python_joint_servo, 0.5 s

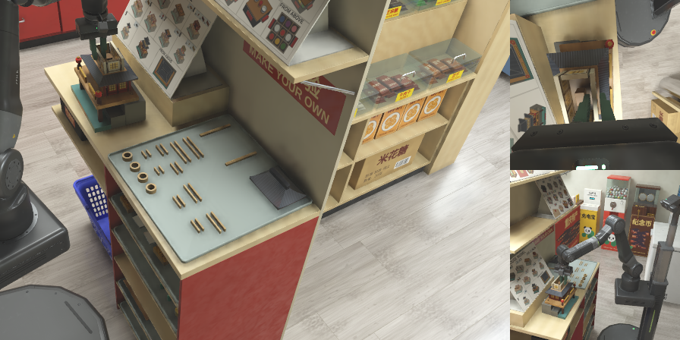R joints -36 37 71 0 72 141, 540 269 200, 0 0 -100, -97 26 0, 17. Torso joints 487. Base. Camera -240 -1009 1179, 57 44 -69, 70 -70 12
arm.servo_j([-0.629, 0.640, 1.242, 0.000, 1.258, 2.464])
arm.gripper.move(0.017)
torso.move(0.487)
base.move(0.000, 0.000, 0.000)

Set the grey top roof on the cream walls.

arm.servo_j([-0.626, 0.622, 1.220, -0.001, 1.300, 2.461])
arm.gripper.move(0.036)
